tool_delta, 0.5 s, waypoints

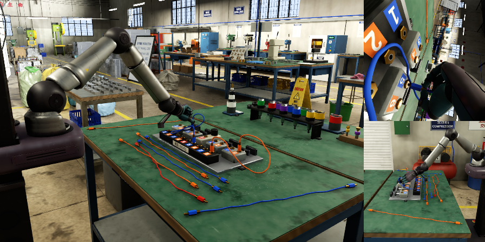R 62 418 1450, 80 56 22, -26 -1 97, 0, tips 17 37 107, 19 54 109, 7 45 63, -11 43 56, -22 41 51. Base. Camera 510, 0 27 96, 100 0 0

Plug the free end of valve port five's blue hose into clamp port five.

R519493505501501499500t505527478i507474476m500500500r500500500l501500500 B500500500
